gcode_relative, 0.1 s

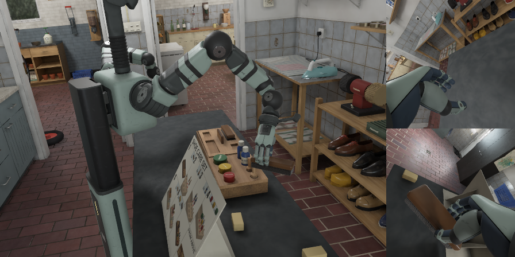R 306 -536 211, 0 0 -100, -87 -49 0, 37, tips 13 12 105, 18 61 105, 3 61 105, -10 60 102. L 423 321 203, 0 0 -100, -97 -26 0, 41, tips 13 -13 105, 17 -66 105, 3 -66 106, -10 -66 102. Base. Camera -365 -1191 728, 48 79 -39, 84 -54 -8

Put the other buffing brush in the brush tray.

T1 G91 G1 X5.7 Y11.4 Z0.5 A0.0 B0.1 C3.6 S22.0
T2 G91 G1 X0.0 Y0.0 Z0.0 A0.0 B0.0 C0.0 S41.0
